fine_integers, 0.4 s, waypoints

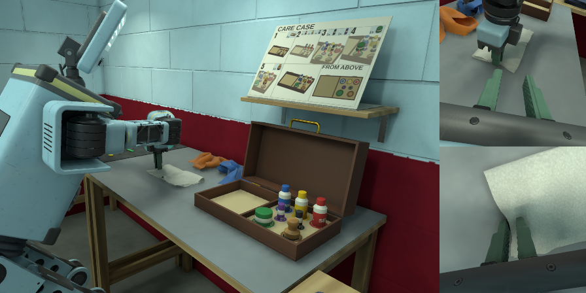R 512 112 15, 0 -8 -100, -1 -100 8, 12. L 445 249 115, 20 -90 -38, -98 -21 -2, 31. Base. Camera -225 -1090 477, 66 71 -25, 74 -68 3
51200,11216,1475,30566,-221,-52,1191,44509,24882,11489,16661,-13622,11399,3088,0,0,0

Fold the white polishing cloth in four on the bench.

51203,10847,1341,30134,-231,-5,641,44523,24883,11482,16663,-13617,11393,3088,-5,0,0
